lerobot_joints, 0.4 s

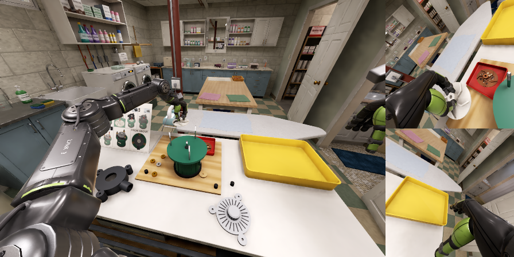R joints 119 44 -93 84 -96 81 -137, 578 -238 1209, -1 0 -100, 100 -4 -1, 96, tips 15 -12 123, 21 106 124, 4 106 125, -13 107 122, -28 104 102. L joints 104 52 -100 62 97 -58 -3, 640 402 1075, 1 3 -100, -98 20 0, 14, tips 15 -31 124, 24 -59 125, 6 -62 125, -10 -43 56, -22 -42 51. Torso joints 434. Base. Camera 103 42 1424, 74 39 -55, 47 -88 0
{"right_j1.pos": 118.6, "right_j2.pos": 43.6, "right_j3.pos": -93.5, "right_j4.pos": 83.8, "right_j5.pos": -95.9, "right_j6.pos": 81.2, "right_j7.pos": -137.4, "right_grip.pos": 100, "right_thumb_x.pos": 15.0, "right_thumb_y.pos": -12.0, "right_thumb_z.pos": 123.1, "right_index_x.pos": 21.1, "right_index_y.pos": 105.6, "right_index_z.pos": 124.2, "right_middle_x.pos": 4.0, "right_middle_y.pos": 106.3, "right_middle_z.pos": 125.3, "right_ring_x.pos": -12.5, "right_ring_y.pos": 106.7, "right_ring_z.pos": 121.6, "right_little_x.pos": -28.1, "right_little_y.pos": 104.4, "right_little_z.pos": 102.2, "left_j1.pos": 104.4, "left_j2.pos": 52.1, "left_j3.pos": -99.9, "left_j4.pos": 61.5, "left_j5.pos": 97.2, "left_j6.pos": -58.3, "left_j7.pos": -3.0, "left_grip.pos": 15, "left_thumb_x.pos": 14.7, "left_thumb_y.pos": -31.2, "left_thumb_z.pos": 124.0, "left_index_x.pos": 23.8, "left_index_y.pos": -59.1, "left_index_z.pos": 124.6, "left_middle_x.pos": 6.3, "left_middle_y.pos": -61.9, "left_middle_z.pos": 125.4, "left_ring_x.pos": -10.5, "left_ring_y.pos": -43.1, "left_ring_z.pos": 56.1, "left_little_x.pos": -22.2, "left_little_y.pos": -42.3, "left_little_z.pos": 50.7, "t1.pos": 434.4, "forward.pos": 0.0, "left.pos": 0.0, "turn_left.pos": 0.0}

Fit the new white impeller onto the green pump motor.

{"right_j1.pos": 118.6, "right_j2.pos": 43.6, "right_j3.pos": -93.5, "right_j4.pos": 83.8, "right_j5.pos": -96.0, "right_j6.pos": 81.2, "right_j7.pos": -137.4, "right_grip.pos": 100, "right_thumb_x.pos": 14.9, "right_thumb_y.pos": -12.0, "right_thumb_z.pos": 123.1, "right_index_x.pos": 21.1, "right_index_y.pos": 105.6, "right_index_z.pos": 124.3, "right_middle_x.pos": 3.9, "right_middle_y.pos": 106.3, "right_middle_z.pos": 125.3, "right_ring_x.pos": -12.6, "right_ring_y.pos": 106.7, "right_ring_z.pos": 121.6, "right_little_x.pos": -28.2, "right_little_y.pos": 104.3, "right_little_z.pos": 102.2, "left_j1.pos": 114.7, "left_j2.pos": 55.9, "left_j3.pos": -98.9, "left_j4.pos": 76.7, "left_j5.pos": 91.9, "left_j6.pos": -68.2, "left_j7.pos": 11.0, "left_grip.pos": 0, "left_thumb_x.pos": 15.5, "left_thumb_y.pos": -50.3, "left_thumb_z.pos": 117.8, "left_index_x.pos": 22.3, "left_index_y.pos": -51.3, "left_index_z.pos": 121.9, "left_middle_x.pos": 6.0, "left_middle_y.pos": -50.7, "left_middle_z.pos": 121.1, "left_ring_x.pos": -10.7, "left_ring_y.pos": -43.3, "left_ring_z.pos": 56.0, "left_little_x.pos": -21.8, "left_little_y.pos": -42.3, "left_little_z.pos": 50.7, "t1.pos": 434.6, "forward.pos": -0.1, "left.pos": -0.1, "turn_left.pos": 0.0}
